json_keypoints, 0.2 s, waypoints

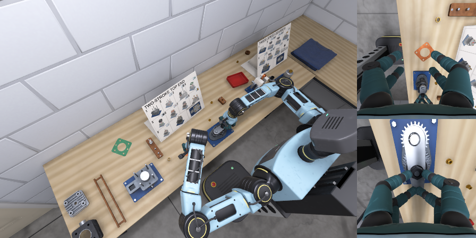R 394 -21 112, 1 0 -100, 100 -6 1, 16, tips 18 -15 131, 19 17 131, -19 5 128, -19 -6 127. L 359 303 220, 0 0 -100, 100 -1 0, 53, tips 19 35 131, 19 -35 131, -19 -35 131, -19 35 131. Base. Camera 227 537 1068, 35 -31 -88, -60 -80 4
{"right": {"points": [393.3, -20.8, 232.4, 376.4, -19.7, 112.3, 411.9, -21.8, 112.6], "thumb": [17.9, -14.8, 130.8], "index": [18.6, 17.0, 131.5], "middle": [-18.6, 5.0, 127.7], "ring": [-18.6, -5.5, 127.5]}, "left": {"points": [358.9, 303.5, 340.3, 395.5, 303.0, 220.3, 322.3, 303.7, 220.3], "thumb": [18.8, 34.5, 131.3], "index": [18.6, -34.9, 130.8], "middle": [-18.6, -34.7, 131.2], "ring": [-18.6, 35.0, 130.6]}, "base": [0.0, 0.0, 0.000]}

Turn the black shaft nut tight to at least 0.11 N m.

{"right": {"points": [382.2, -14.9, 233.0, 375.3, -8.5, 112.9, 390.2, -22.6, 113.1], "thumb": [18.1, 4.2, 121.9], "index": [18.6, -12.1, 116.5], "middle": [-18.6, -12.0, 117.5], "ring": [-18.6, 11.6, 117.3]}, "left": {"points": [358.9, 303.5, 340.2, 395.4, 303.0, 220.2, 322.5, 303.7, 220.2], "index": [18.6, -35.3, 130.8], "middle": [-18.6, -34.4, 131.2], "ring": [-18.6, 35.6, 131.3]}}
